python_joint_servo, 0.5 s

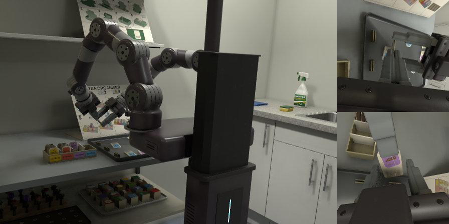R joints -20 36 40 60 75 45 -148, 526 143 137, 10 76 -64, 91 19 37, 50. L joints 18 21 29 100 79 43 99, 508 174 166, 43 -57 -70, -8 -80 60, 1. Torso joints 695. Base. Camera -887 774 475, 79 -58 -18, -58 -81 5
right.servo_j([-0.350, 0.625, 0.706, 1.039, 1.302, 0.784, -2.585])
right.gripper.move(0.050)
left.servo_j([0.307, 0.370, 0.511, 1.741, 1.372, 0.757, 1.732])
left.gripper.move(0.001)
torso.move(0.695)
base.move(0.000, 0.000, 0.000)

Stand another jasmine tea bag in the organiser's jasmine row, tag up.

right.servo_j([-0.332, 0.569, 0.688, 1.115, 1.235, 0.773, -2.464])
left.servo_j([0.337, 0.347, 0.486, 1.757, 1.277, 0.768, 1.737])
left.gripper.move(0.000)
